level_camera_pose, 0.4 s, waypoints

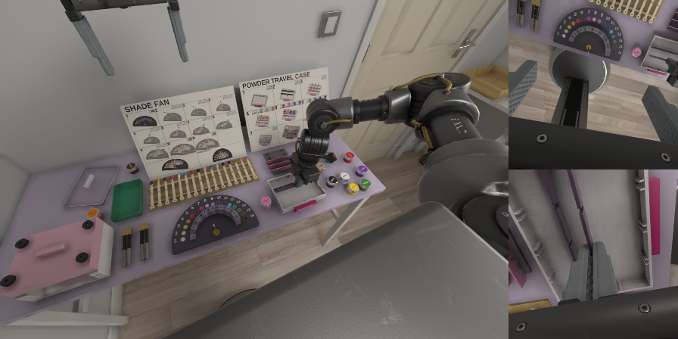R 164 607 416, -4 100 -1, 36 1 -93, 2. L -181 144 351, 0 100 0, 91 0 41, 110. Base. Camera 674, 0 78 62, 100 0 0
R541652354496600499536501407002 L455536338500600500591500541110 B500500500

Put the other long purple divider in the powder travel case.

R542654350496600499537500407000
